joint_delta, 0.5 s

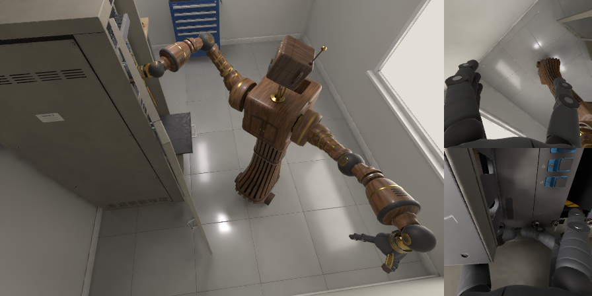R joints -1 140 90 53 -40 -95, 628 -638 1723, 77 -64 -4, -7 -1 -100, 5, tips 0 -11 129, 23 89 140, 0 12 132, -23 85 142. L joints -44 140 17 -30 109 -131, 511 686 1517, 0 0 -100, 0 -100 0, 126, tips 0 76 145, 23 -74 147, 0 -74 147, -23 -74 147. Torso joints 926. Camera 951 320 2438, -41 -34 -85, -62 79 -1

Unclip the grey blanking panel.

R524497528490481504495t500518485i500501500m500472476r500495503 L516494519491493502500
